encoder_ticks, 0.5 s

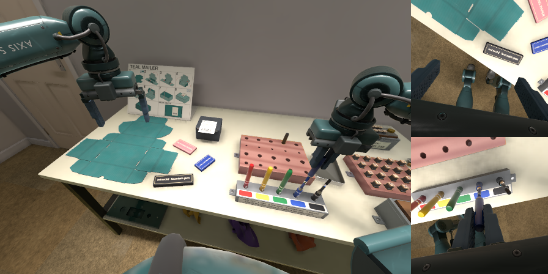R joints 112 88 -100 127 -82 99 -117, 321 -365 199, 0 0 -100, -39 -92 0, 13. L joints 108 30 -92 83 -75 99 -126, 506 139 281, 0 0 -100, 0 -100 0, 110. Torso joints 335. Base. Camera 113 -16 513, 76 -14 -64, -19 -98 0
3324,3049,905,3493,1113,3172,713,13,3277,2387,1005,2987,1191,3177,611,110,335,0,0,2048

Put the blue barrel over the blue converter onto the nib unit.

3276,3059,878,3503,1063,3114,709,0,3277,2387,1005,2987,1191,3177,611,110,335,0,0,2048
